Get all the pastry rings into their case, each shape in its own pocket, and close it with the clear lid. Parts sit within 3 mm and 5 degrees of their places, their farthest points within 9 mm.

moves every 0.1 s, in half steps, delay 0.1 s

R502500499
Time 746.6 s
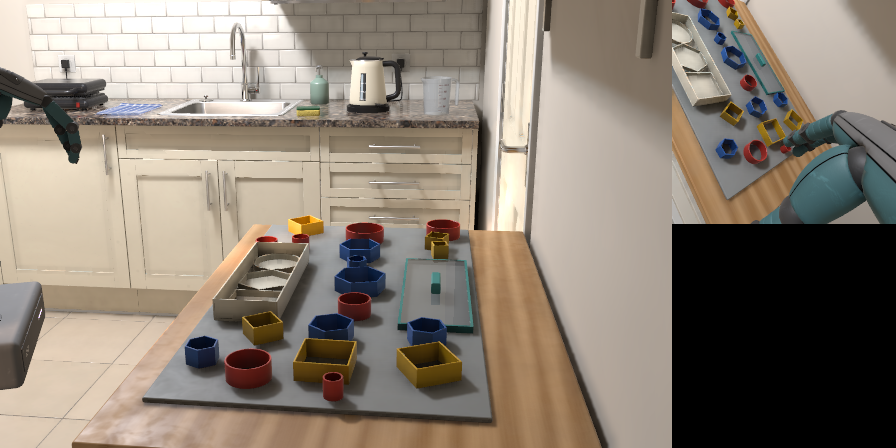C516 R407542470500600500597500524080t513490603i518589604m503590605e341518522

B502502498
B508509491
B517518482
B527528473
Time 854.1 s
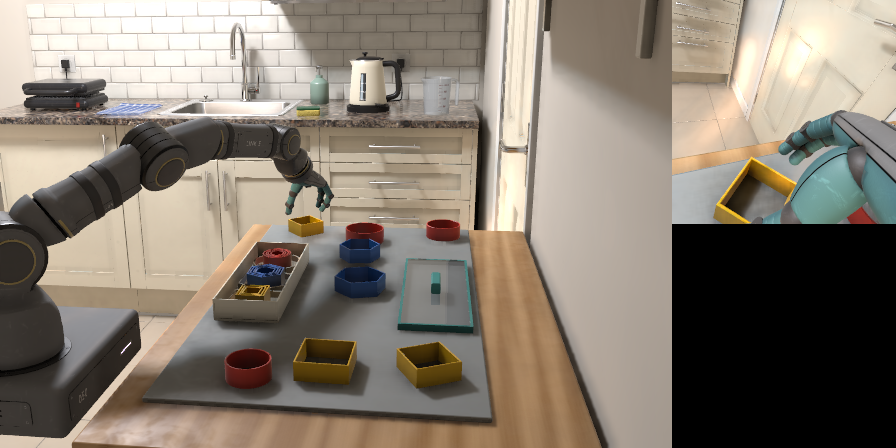C516 R482605635477591534583501555065t512500604i518578605m503578605e427556538

hold
hold
R500510498
R502522498
R502534498
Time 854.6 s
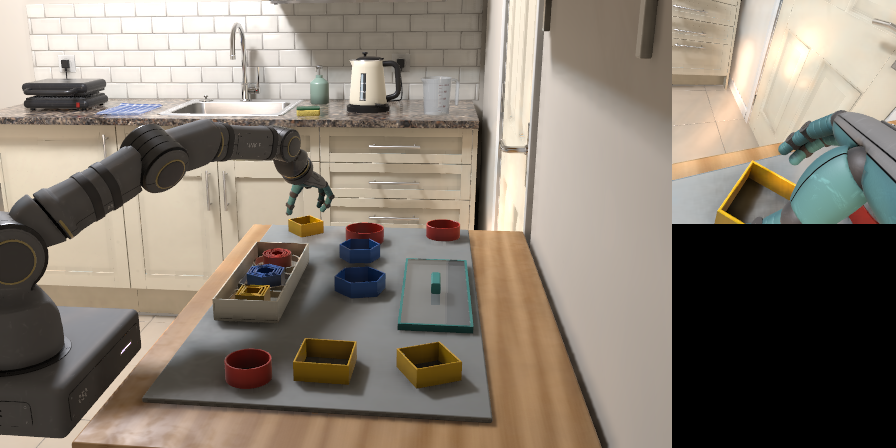C516 R482605636477591535584500554065t512500604i518578605m503578605e427557539

R502538498
R500534498
R500524498
R500514498
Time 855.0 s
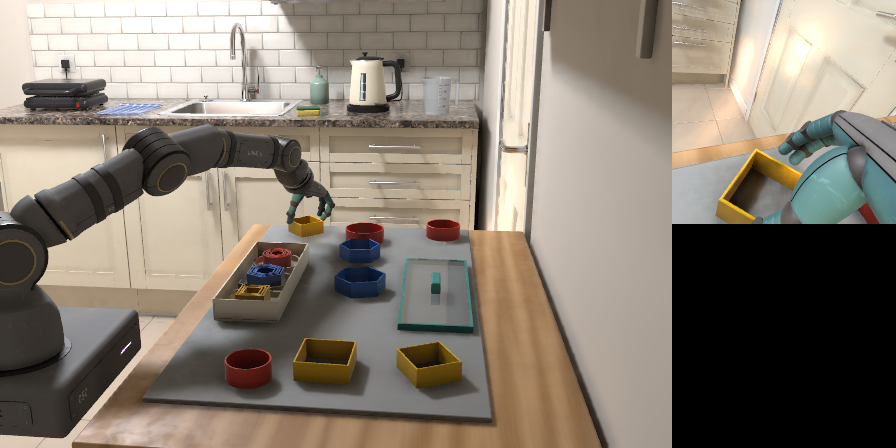C516 R482611636477591535584500554065t512500604i518578605m503578605e428559539

hold
hold
hold
hold
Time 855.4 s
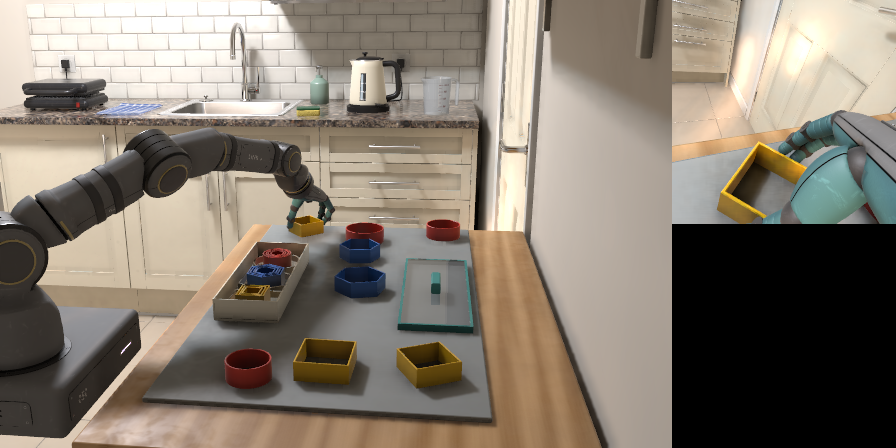C516 R482612636477591535584500554065t512500604i518578605m503578605e428559539

Rt500505500i500495500m500495500
hold
Rt500505500m500495500
Rt500505500i500496500m500496500
Ri500498500m500499500
Rt500508500i500495500m500497500
R500486498t500508500i500495500
R500462498t501509500i500494500m500496500
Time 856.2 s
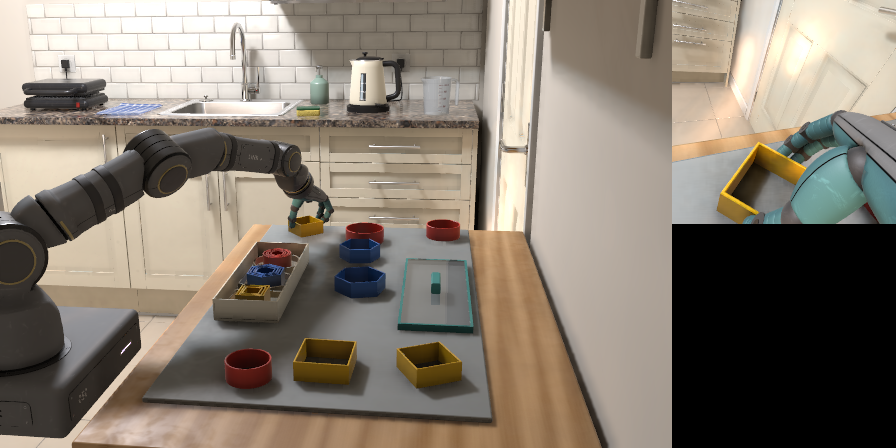C516 R482612636477591535584500554053t512507604i518572605m503572605e428559539

R498438486500496500500
R496418464500488500500
R491424431500480500500
R485444397500474500500e521430393
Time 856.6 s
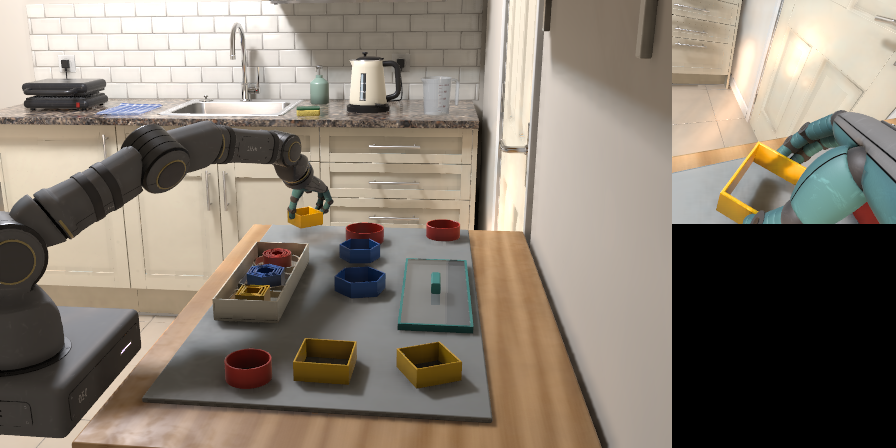C516 R482604634476591535582500557052t513507605i518571605m503572605e428554535

R480468372500470500500e522434370
R476486360500466500500e519446361
R476494354500466500500
R476498354500464500500
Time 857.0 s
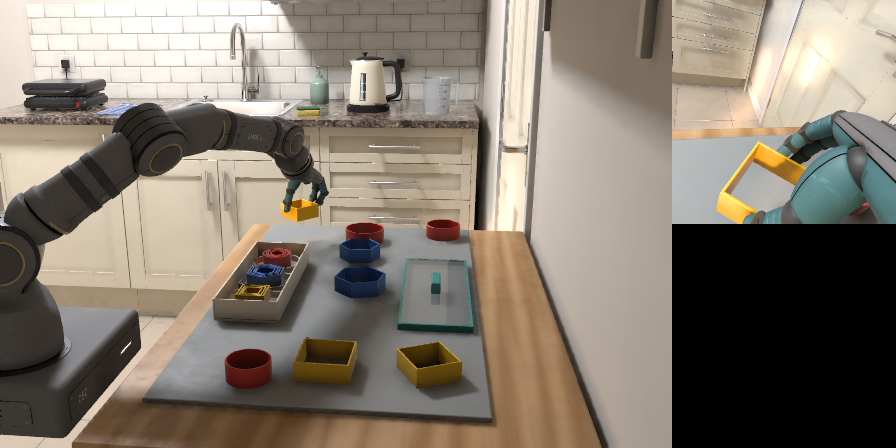C516 R480599618472591532575500567052t513507605i518571605m503572605e430546520

R475498352500466502500
R475498352500466502500
R475498352500466502500
R475498352500466500500
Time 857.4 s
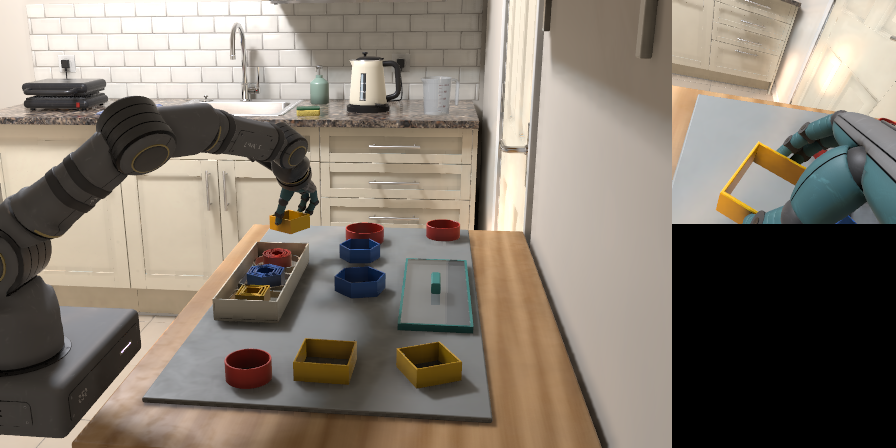C516 R476599593467591526560500580052t513507605i518571605m503572605e430542496

R475498352500464500500
R475498352500464502500e477516394
R475500352500464502500e475522400
R477500352500466502500e470522407
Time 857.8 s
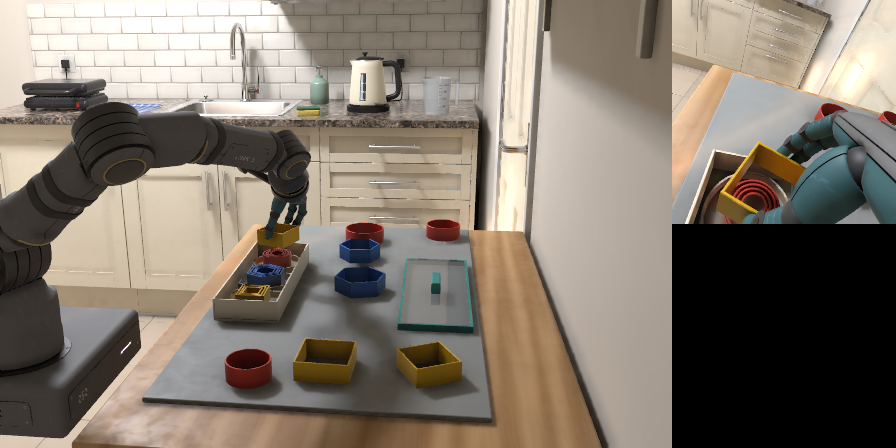C516 R472598574463591520547499588052t513507605i518571605m503572605e427542484

R477500352500466502500e467522415
R477498352498466500500e464520424
R476500360498468502500
R480502370500470500500
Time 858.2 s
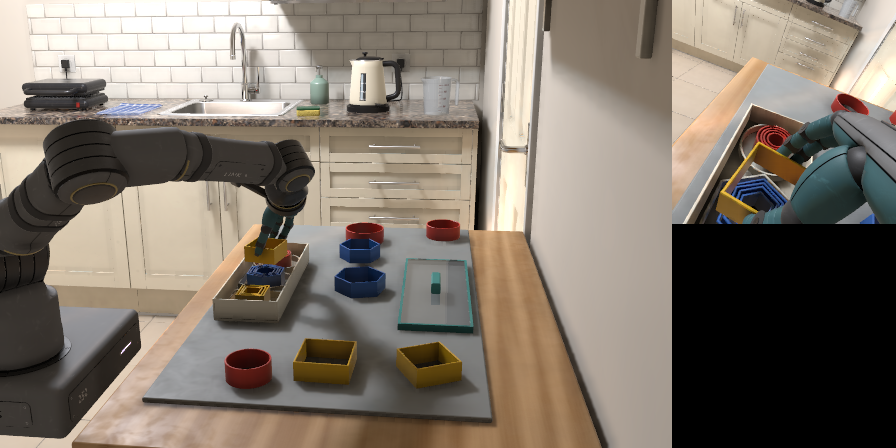C516 R469599552460591514531499595052t513507605i518571605m503572605e422545470

R482510391500474502500
R488518417500478502500
R493520444
hold
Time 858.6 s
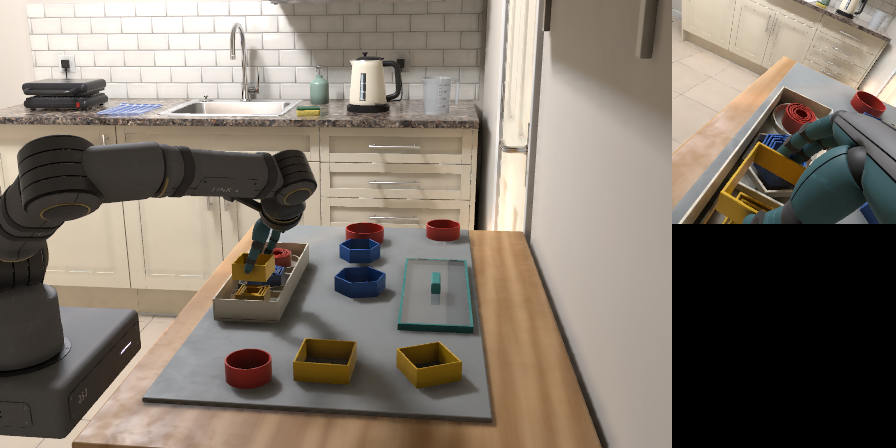C516 R465600534459591508517499599052t513507605i518571605m503572605e418548462

R498508486500496500500
Rt499509500
hold
hold
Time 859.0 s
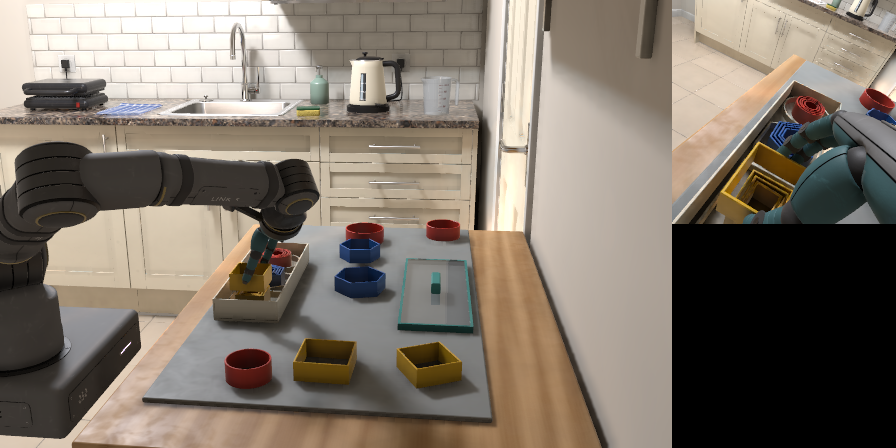C516 R465602530458591506514499599052t513507605i518571605m503572605e418549461

hold
R502500502
R502504504500498498500
R504512503
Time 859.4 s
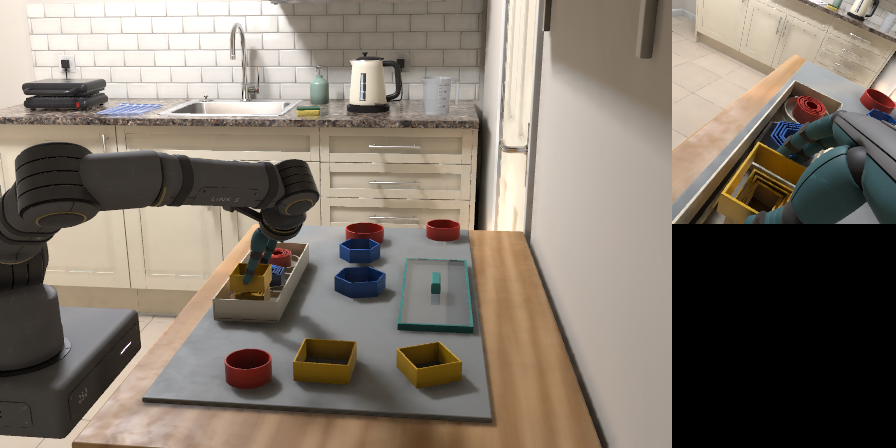C516 R465602530458591506513500599052t512507605i518571605m503572605e418549461

R502520502
R502528500
R500534500t501508500
R500536500
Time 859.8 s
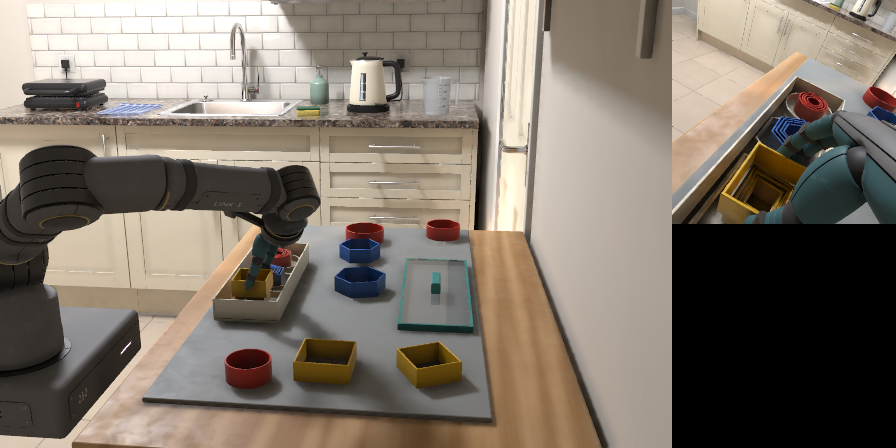C516 R465605531459591506512500599052t512507605i518571605m503572605e419551461

R500534500
R500528500
R500520498
R500512498
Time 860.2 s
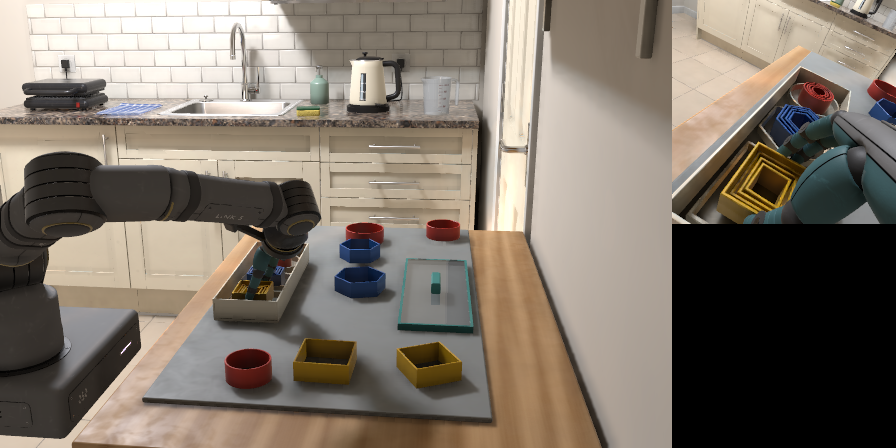C516 R465610531459591506513499599052t512507605i518571605m503572605e420552461

hold
hold
hold
R500500500500502500500t501506500i500496500m500497500
Rt500502500i500499500m500499500
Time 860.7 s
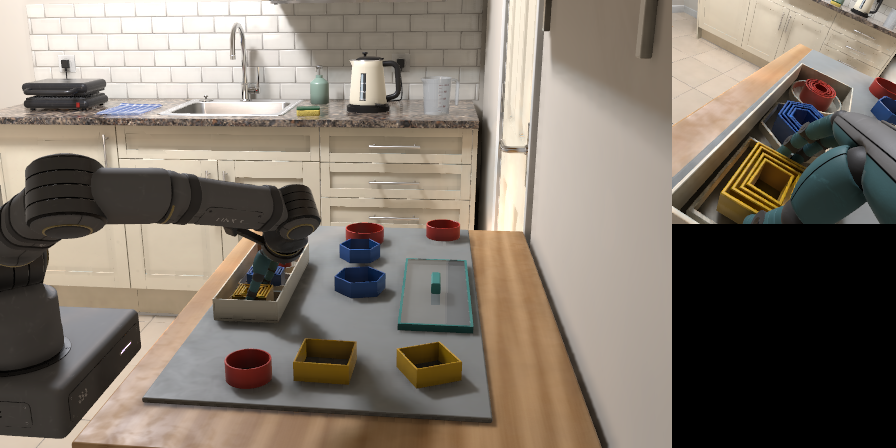C516 R465611531459591506512500599052t513507605i518571605m503572605e420553460

Rt500499500i500501500m500501500
Rt500499500i500502500m500502500
R500496498t500498500i500502500m500502500
R500490498t500498500i500503500m500503500
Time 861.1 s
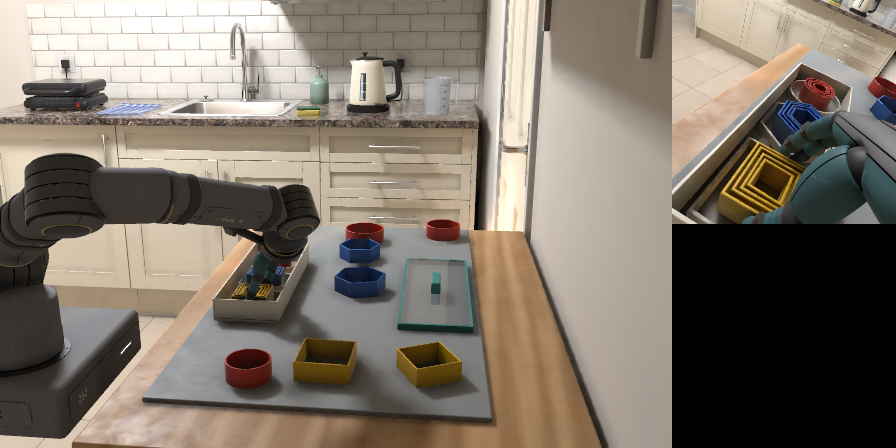C516 R465611531459591506513500599055t513505605i518573605m503573605e420552460

R502468498t500494500i500506500m500506500
R507448493500504498500t500492500i500509500m500509500
R532448470499516494500
R558460444499530488500
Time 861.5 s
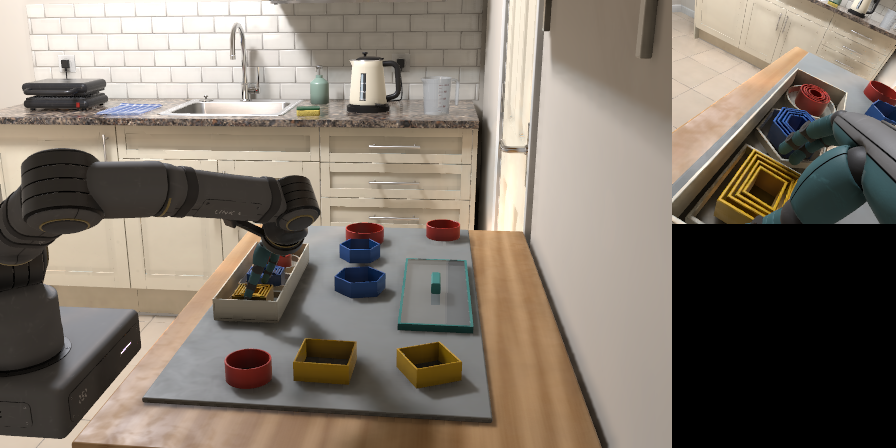C516 R466606530460591506514500599069t512499605i518580606m503580606e419551461

R583478421496542484500
R594490412494548483500
R597496407492550483500e484498488
R599498407492550483500
